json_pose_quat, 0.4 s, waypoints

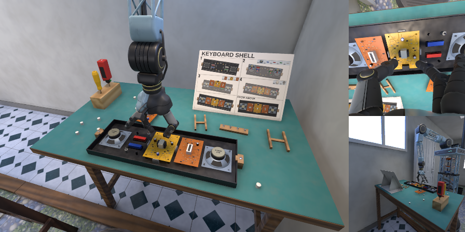R 475 -113 96, 4 1 -100, -7 100 0, 45, tips 0 -35 176, 30 120 161, 0 33 178, -30 120 161. Base. Camera 87 -413 523, 69 41 -60, 48 -88 -4
{"arm": {"position": [0.475, -0.113, 0.096], "rotation": [0.019, -0.034, 0.999, 0.002], "gripper": 0.045, "thumb": [0.000, -0.035, 0.176], "index": [0.030, 0.120, 0.161], "middle": [0.000, 0.033, 0.178], "ring": [-0.030, 0.120, 0.161]}, "base": [0.000, 0.000, 0.000]}

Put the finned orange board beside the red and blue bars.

{"arm": {"position": [0.494, -0.091, 0.123], "rotation": [0.016, 0.188, 0.982, -0.001], "gripper": 0.047, "thumb": [0.000, -0.036, 0.176], "index": [0.030, 0.125, 0.157], "middle": [0.000, 0.034, 0.178], "ring": [-0.030, 0.124, 0.157]}}
